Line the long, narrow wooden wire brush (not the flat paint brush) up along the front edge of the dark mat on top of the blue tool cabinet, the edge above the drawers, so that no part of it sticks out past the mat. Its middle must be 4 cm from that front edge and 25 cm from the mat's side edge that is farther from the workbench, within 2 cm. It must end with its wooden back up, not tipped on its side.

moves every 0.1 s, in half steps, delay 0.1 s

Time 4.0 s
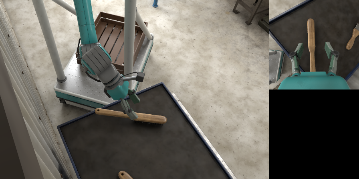C555 R509700371554581477488480403068

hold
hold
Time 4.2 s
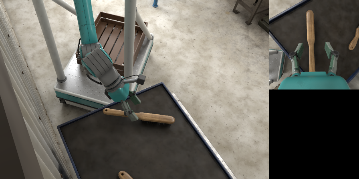C555 R509701371553581477488480403068

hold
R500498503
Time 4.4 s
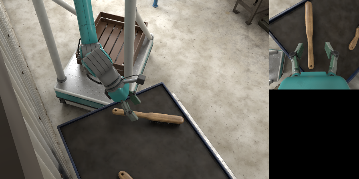C555 R509701371553581477488480403068

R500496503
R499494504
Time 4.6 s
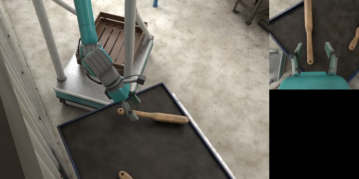C555 R509701371553581477488480403068

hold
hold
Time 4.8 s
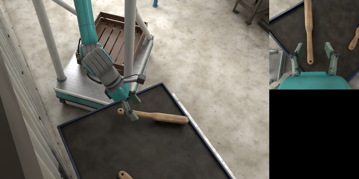C555 R509700371553581477488480403068

R503496503
R519490503497500500500
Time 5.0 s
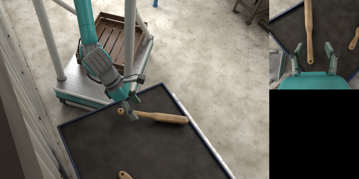C555 R509700371553581477488480403068

R538484502494500500500
R564486503498502506500
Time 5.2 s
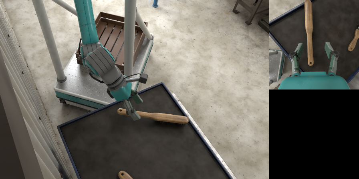C555 R513699371553581475488478403068

R585494503503502508500
R587516501511502512500
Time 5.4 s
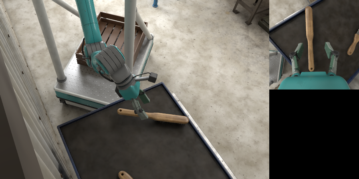C555 R522699371550583476488479403068

R574540501518502513500
R551550499519502511500
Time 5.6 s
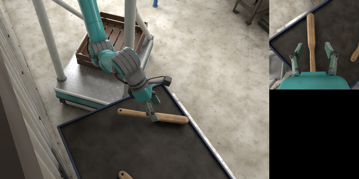C555 R531703371546587482488485402068

R530550499515500510478
R516540500512500508500
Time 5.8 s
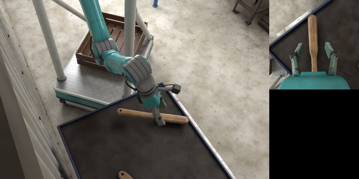C555 R534709370542590487489491401068

R510528501509500505500
R504512501
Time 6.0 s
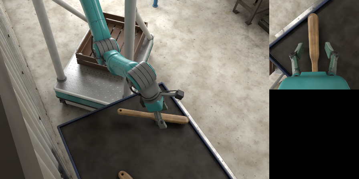C555 R536713370540591491489495401068

hold
R500496503
